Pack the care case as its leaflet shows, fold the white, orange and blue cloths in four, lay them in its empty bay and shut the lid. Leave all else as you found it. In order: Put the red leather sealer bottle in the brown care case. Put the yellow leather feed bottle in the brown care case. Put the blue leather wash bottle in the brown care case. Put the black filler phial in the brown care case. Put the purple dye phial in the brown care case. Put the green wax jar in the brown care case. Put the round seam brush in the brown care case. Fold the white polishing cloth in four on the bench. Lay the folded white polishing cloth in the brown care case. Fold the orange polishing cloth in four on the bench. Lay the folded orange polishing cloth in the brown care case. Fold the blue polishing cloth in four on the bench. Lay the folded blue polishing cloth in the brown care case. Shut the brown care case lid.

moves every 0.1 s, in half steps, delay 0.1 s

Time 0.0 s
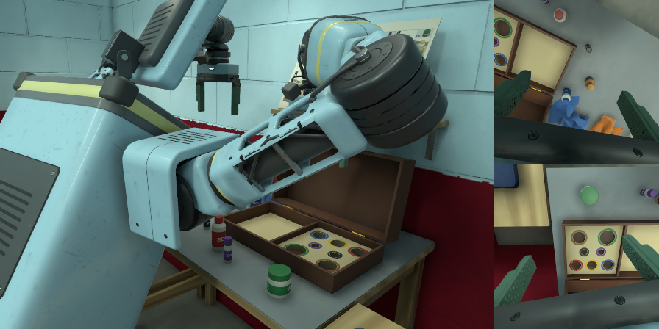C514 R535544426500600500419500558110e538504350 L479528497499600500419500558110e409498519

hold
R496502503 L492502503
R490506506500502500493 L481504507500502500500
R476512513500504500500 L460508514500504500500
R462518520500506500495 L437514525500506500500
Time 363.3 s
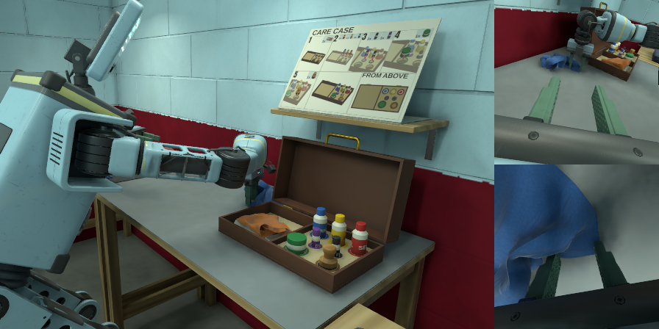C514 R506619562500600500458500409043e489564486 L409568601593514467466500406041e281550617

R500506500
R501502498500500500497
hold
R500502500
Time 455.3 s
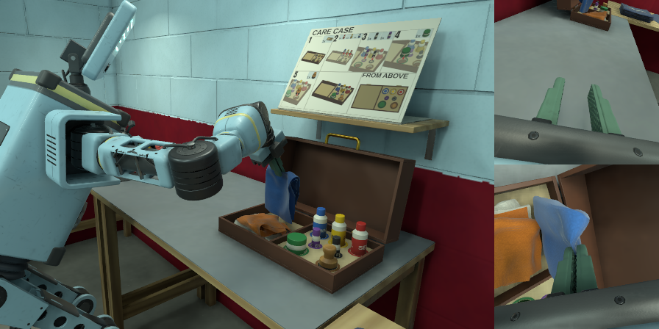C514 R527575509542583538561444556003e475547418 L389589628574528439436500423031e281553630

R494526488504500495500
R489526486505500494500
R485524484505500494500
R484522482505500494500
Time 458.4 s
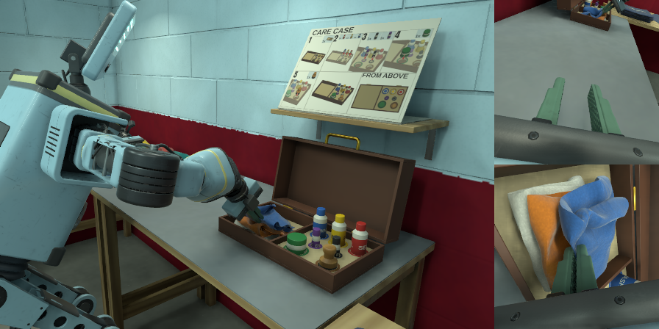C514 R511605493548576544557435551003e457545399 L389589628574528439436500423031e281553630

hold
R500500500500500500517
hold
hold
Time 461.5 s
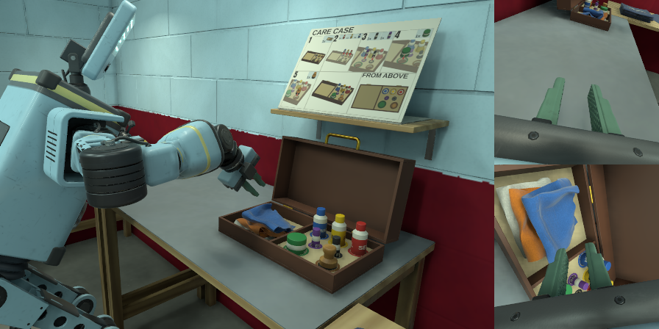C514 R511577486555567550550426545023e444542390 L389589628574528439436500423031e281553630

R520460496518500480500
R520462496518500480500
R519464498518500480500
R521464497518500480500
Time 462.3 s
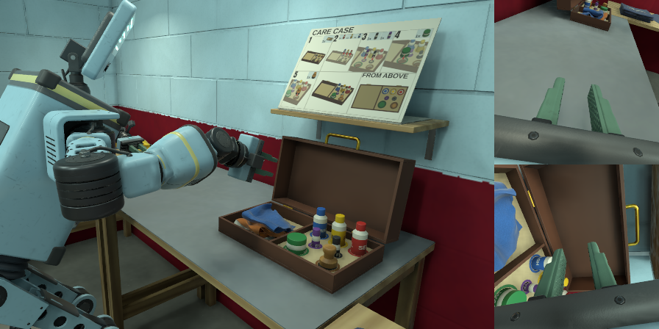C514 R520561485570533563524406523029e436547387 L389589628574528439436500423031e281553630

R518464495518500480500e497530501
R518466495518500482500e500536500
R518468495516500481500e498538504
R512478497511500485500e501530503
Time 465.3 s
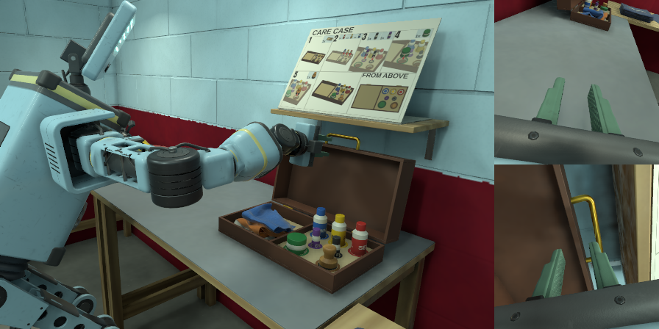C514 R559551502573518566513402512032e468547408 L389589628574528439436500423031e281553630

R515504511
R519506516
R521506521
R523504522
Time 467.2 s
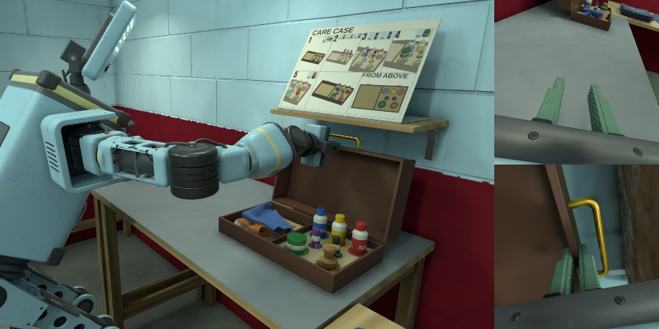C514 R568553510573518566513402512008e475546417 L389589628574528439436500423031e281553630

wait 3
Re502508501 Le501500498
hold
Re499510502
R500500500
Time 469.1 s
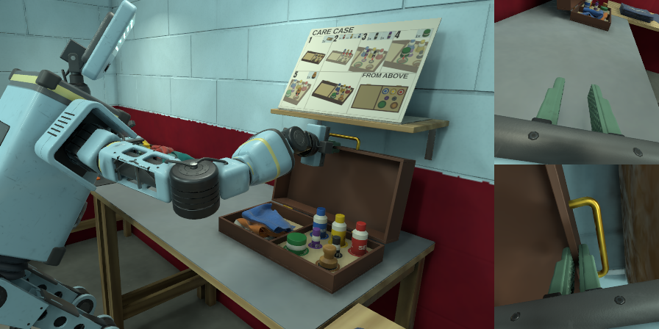C514 R568553510574518565513402512008e475557418 L389589628574528439436500423031e281553630

R498498504e501536512
Re502536514
Re501540516
Re503542521
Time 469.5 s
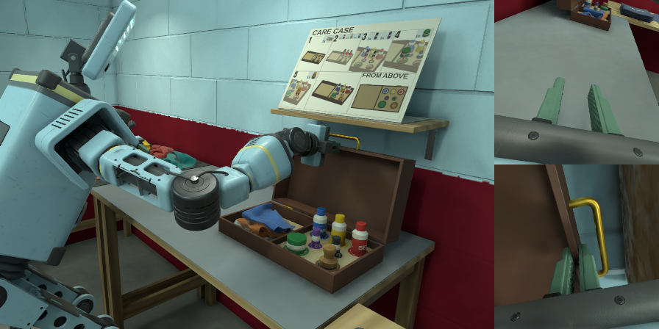C514 R568553509574518565513402513008e475565421 L389589628574528439436500423031e281553630

Re501548525
R497498501
R494496499504498497500
R489496495506500496500e490508489
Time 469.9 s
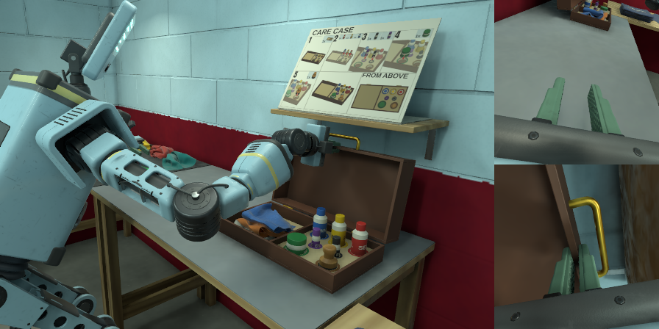C514 R567553509574517565513402512008e475571423 L389589628574528439436500423031e281554630

R485494490508500493500e484510482
R481494489509498491500e482510478
R480494486510498489500e480512477
R477494487510498489500e479516479
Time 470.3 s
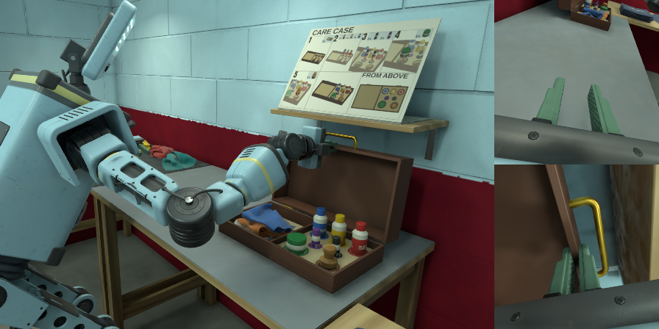C514 R564552506575509566506400506008e471573419 L389589628574528439436500423031e281554630

R479494488509498491500e479518483
R483496490508498493500e484516488
R487496494e488510492
R492496498504498497500e494504495
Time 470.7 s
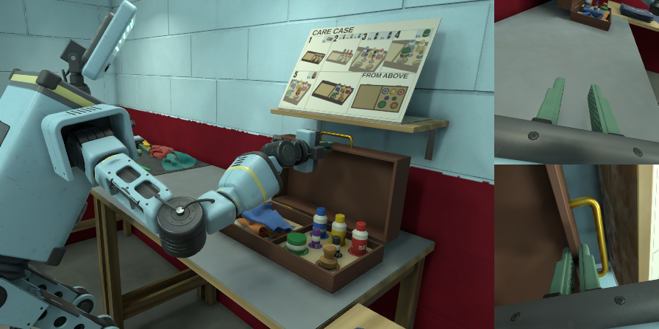C514 R561552503575502566501400501008e468577417 L389589628574528439436500423031e281553630

Re497498496
hold
hold
R494498499504498497500
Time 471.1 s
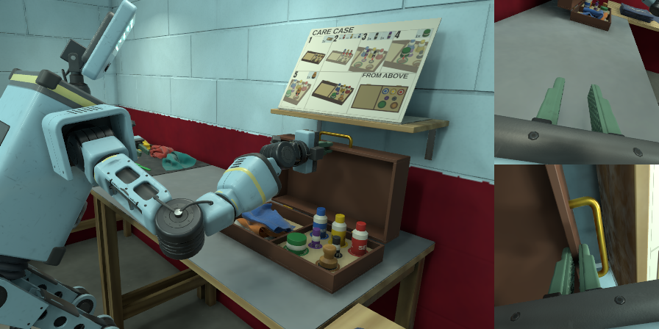C514 R561552503575501566501400501008e467577416 L389589628574528439436500423031e281553630

R490498498504500495500
R484498492508498493500
R477498487510498489500
R473500483512498488500
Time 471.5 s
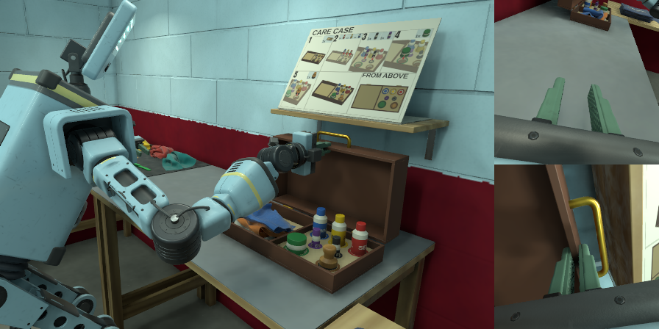C514 R558552501575495566496400497008e464582415 L389589628574528439436500423031e281553630

R471500482513498486500
R473502483513498486500
R473502483513500486500
R474504481513500486500
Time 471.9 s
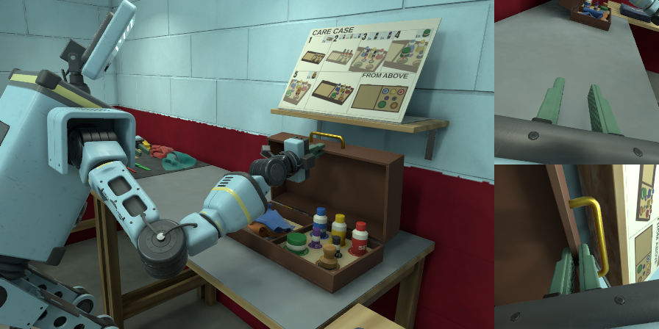C514 R553552496574482565486402488008e457590414 L389589628574528439436500423031e281553630

R474504481513498486500
R473506483513498486500
R473506483513498486500
R475508483512500488500
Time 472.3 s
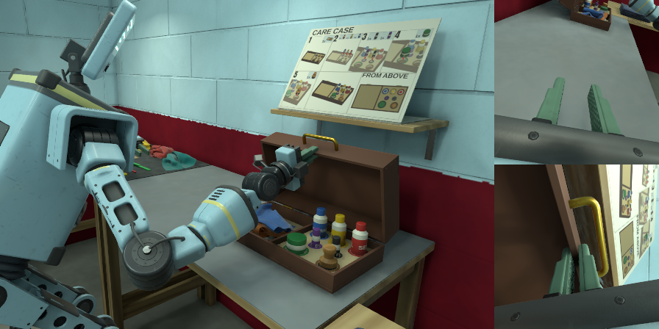C514 R547553491571469563477405479008e450595412 L389589628574528439436500423031e281553630

R476508484512500488500
R483506490509500491500
R489504495505498494500
hold
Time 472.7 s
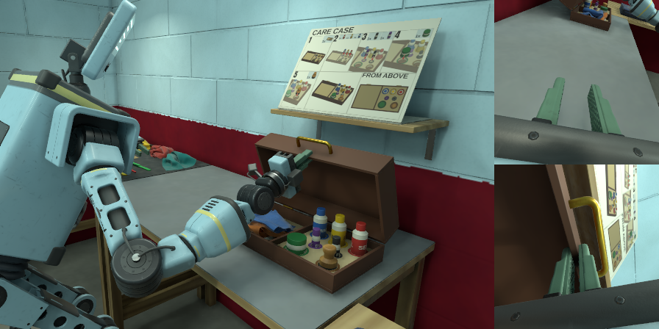C514 R544554488569461561471408474008e446597411 L389589628574528439436500423031e281553630

R496500503
hold
hold
R496500503503500499500
R494502499504500495500
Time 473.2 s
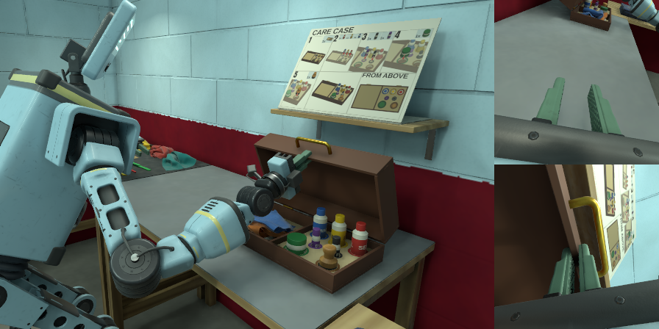C514 R543555488569460561470408474008e446597410 L389589628574528439436500423031e281553630

R487506494508500493500
R483510490510500489500
R481510489510500489500
R481510489510500489500
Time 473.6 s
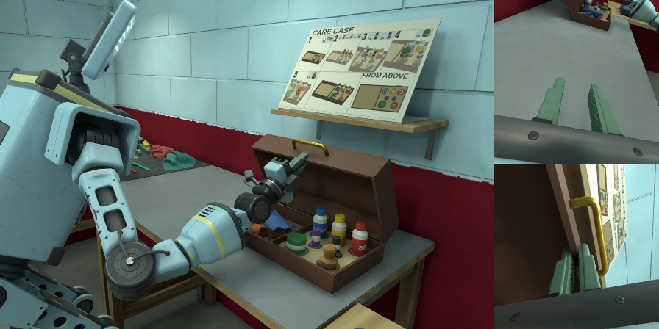C514 R540556485566453558465412469008e442599410 L389589628574528439436500423031e281553630

R486508491508500493500
R491506496505500494500
hold
hold
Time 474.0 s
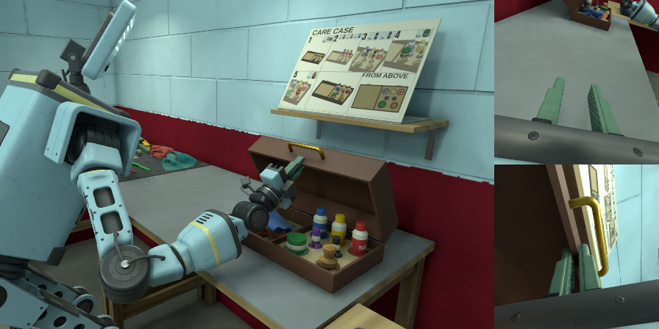C514 R538557483564448557461415466008e440600409 L389589628574528439436500423031e281553630

hold
R500500504501498498510
hold
hold
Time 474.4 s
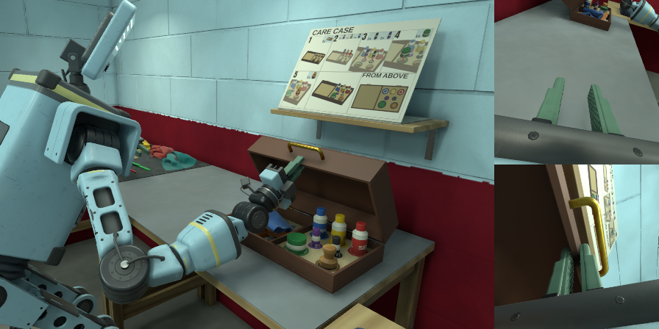C514 R538557483564448557461415465018e441600410 L389589628574528439436500423031e281553630

R500500500500500500500
R500500500
hold
hold
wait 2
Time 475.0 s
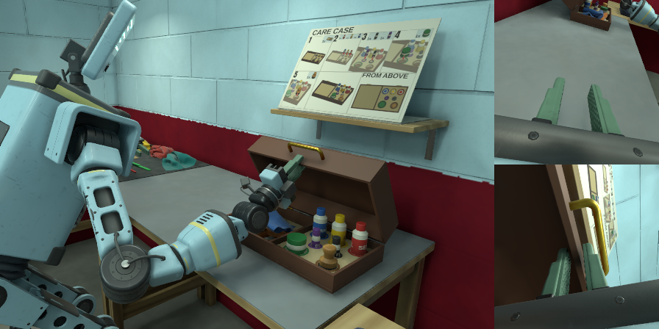C514 R538557483564448557461415465018e441600410 L389589628574528439436500423031e281553630

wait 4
R494506495
R487512490500500500503
R477520478
R469522472499500502500
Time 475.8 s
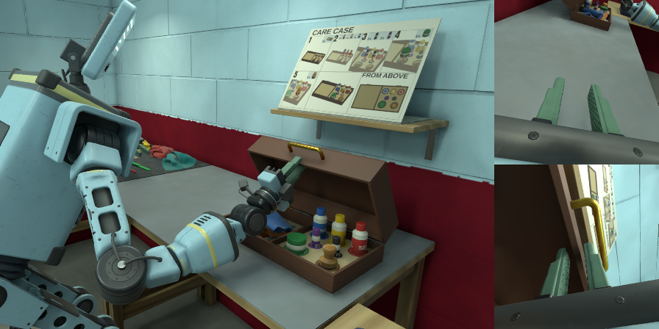C514 R535560481564448557461415465021e437600407 L389589628574528439436500423031e281553630

R472514475495500506500
R481500484490500511500
R491492491486500515500
R494486493485500517500
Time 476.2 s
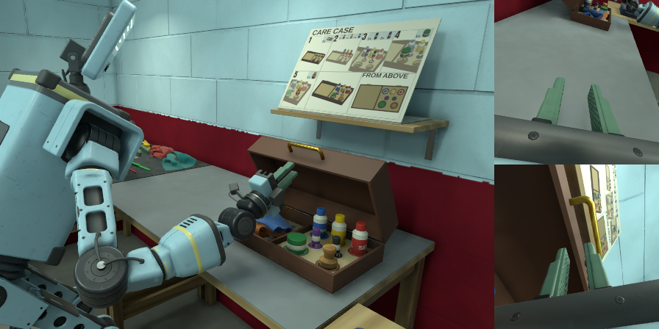C514 R531561477567457560468410471021e431596401 L389589628574528439436500423031e281553630

R494484493484500519500
R494486495485500517500
R494486495485500517500
R494484495485500517500
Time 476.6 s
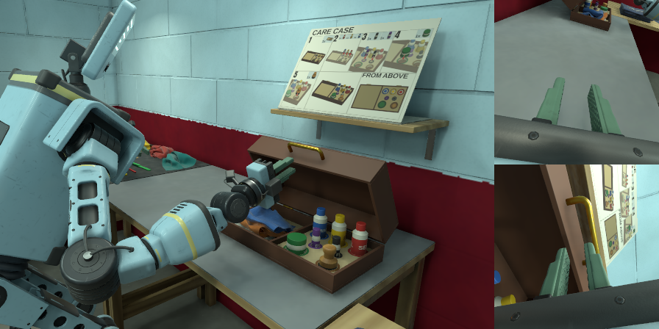C514 R530558475572473564480404482021e430588396 L389589628574528439436500423031e281553630

R497484496484498519500
R500484500482500518503
R502482501483500516500
R502482501485500517500e512438479
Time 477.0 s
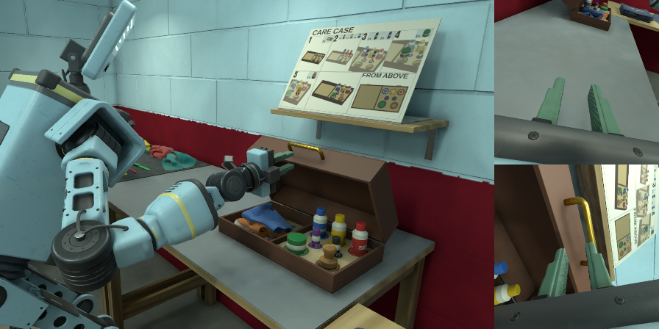C514 R530554475574491566493400494024e431577390 L389589628574528439436500423031e281553630

R501482503485500517500e515434483
R499482502485500517500
R500482500485500517500
R502482501485500517500
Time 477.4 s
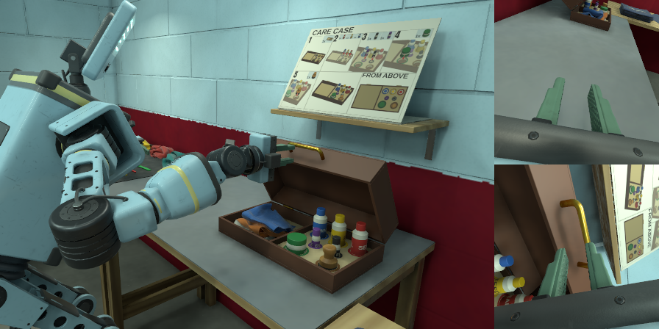C514 R530550475574508566506400505024e434563387 L389589628574528439436500423031e281554630

R502482501485500517500
R502484501485500517500
R505488504484500519500
R509492509482500518503
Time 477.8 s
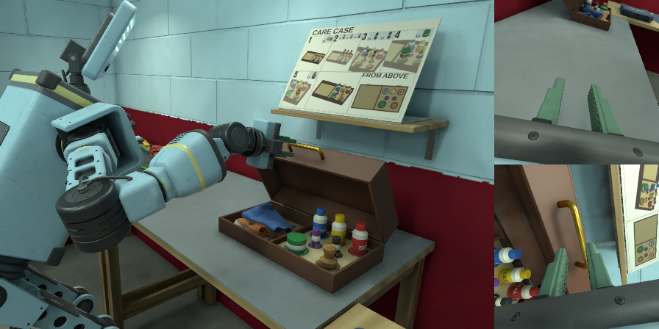C514 R530547475572526564520403517024e439557388 L389589628574528439436500423031e281554630

R513496510483500516500
R515496511485500517500
R513496510485500517500
R513496510486500515500
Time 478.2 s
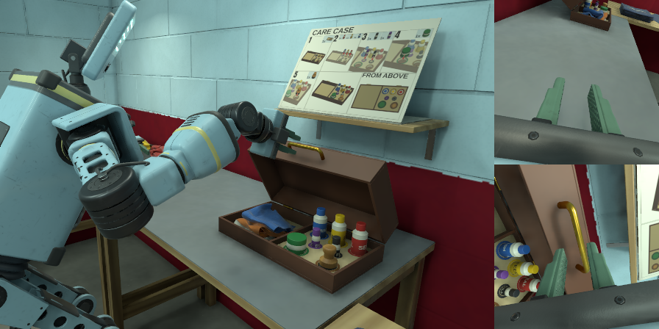C514 R533546478567542560532409528027e448553393 L389589628574528439436500423031e281554630

R510498507490500511500
R505500504494500508500
R502500501
hold
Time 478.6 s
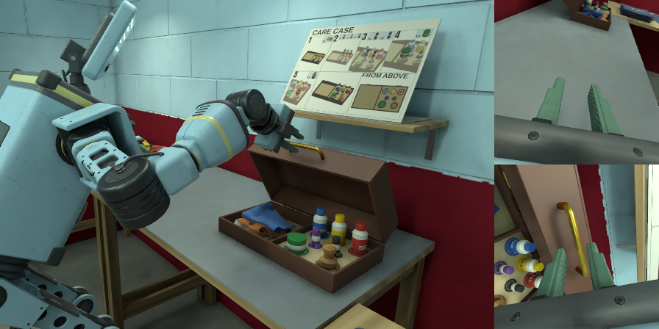C514 R534545479564550558537413533027e453551395 L389589628574528439436500423031e281554630

hold
R504500502
R508504506
R514508513
R517512515
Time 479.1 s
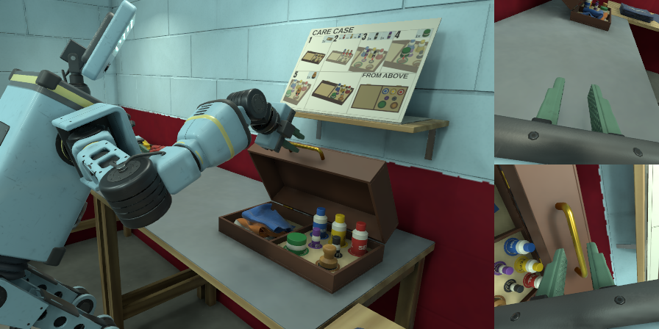C514 R536546480565550558537413533027e454551396 L389589628574528439436500423031e281554630

R520514518
R520514518
R515510511
R508506506
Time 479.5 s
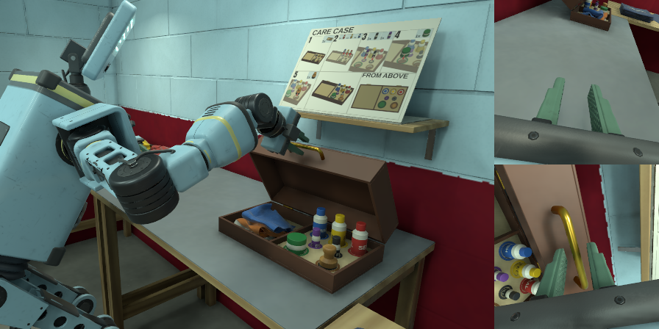C514 R540549483565550558537413533027e457550398 L389589628574528439436500423031e281554630

R503502504
hold
hold
R500500500500500500494
hold
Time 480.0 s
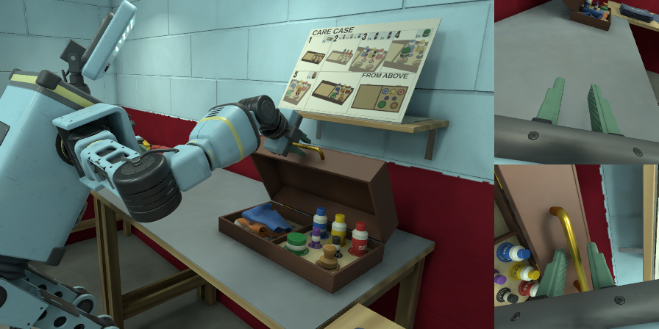C514 R540549484565550558537413533027e457549398 L389589628574528439436500423031e281554630

hold
R500500500500500500494
hold
R500500500500500500495
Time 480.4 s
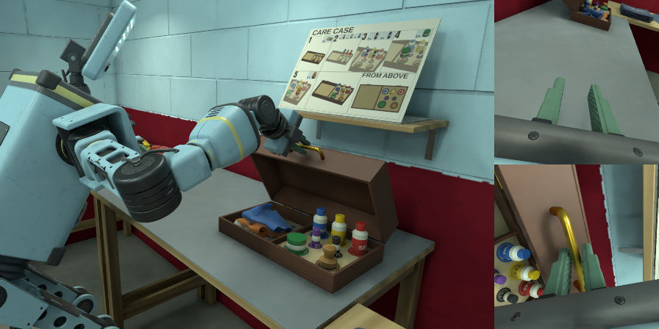C514 R540549484565550558537413533015e457549399 L389589628574528439436500423031e281554630

hold
R500498500500500500497
hold
hold
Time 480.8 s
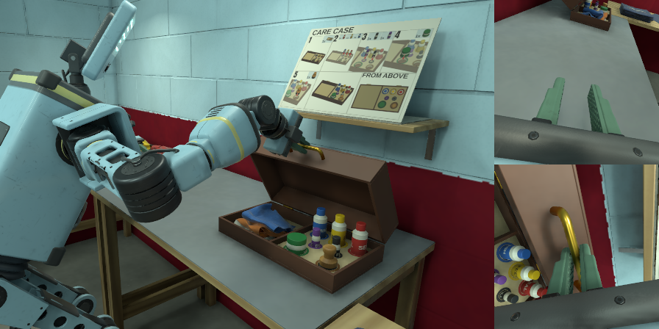C514 R540549484564550558537413533010e457549399 L389589628574528439436500423031e281554630

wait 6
R495500496
R491504491501500498500
R483508485502500496500e476502480
R477514478
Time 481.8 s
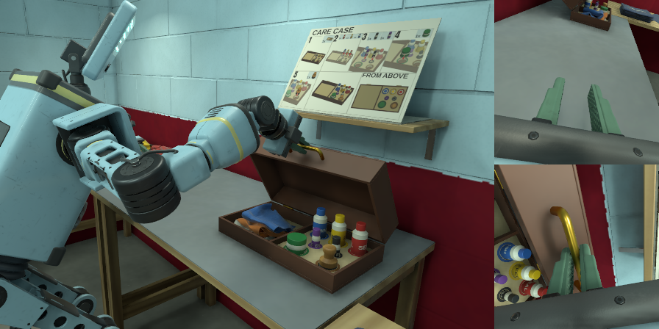C514 R539550483565549558537413532010e455550397 L389589628574528439436500423031e281553630

R474516476502500496500
R474518476504500497500
R474520476504500497500
R474522476
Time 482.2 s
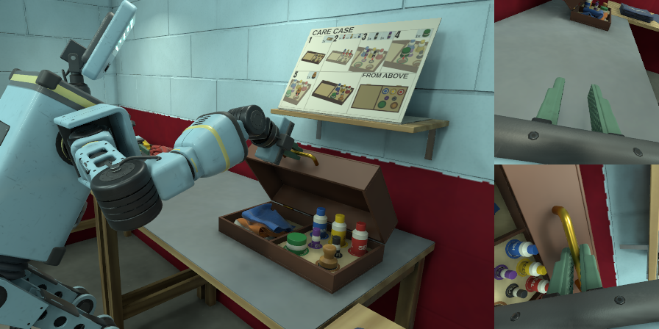C514 R534554478566546560534411530010e446553392 L389589628574528439436500423031e281553630

R475524477501502498500
R477524478502502496500
R477526478502500496500
R479526479504500497500e460508486
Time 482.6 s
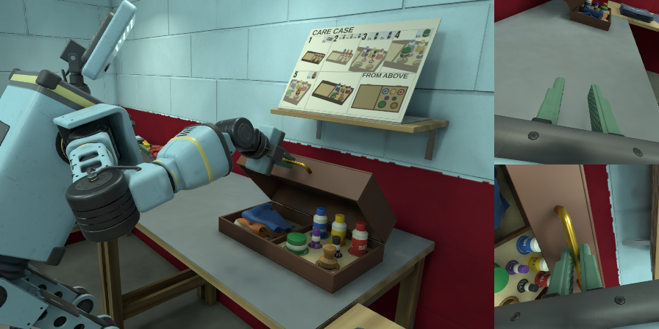C514 R528558474568543560532410528010e438556388 L389589628574528439436500423031e281553630

R479528479e460502486
R481530480501500498500
R483530481501500498500
R483532481504500497500
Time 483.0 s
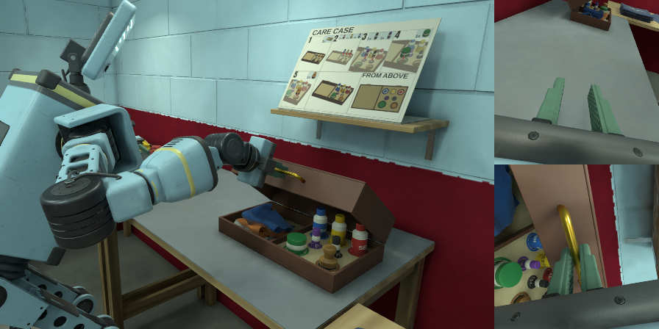C514 R524564469568540561529408527010e429557385 L389589628574528439436500423031e281553630

R484532482
R484534482503502499500
R485534484501502498500
R485536484502500496500
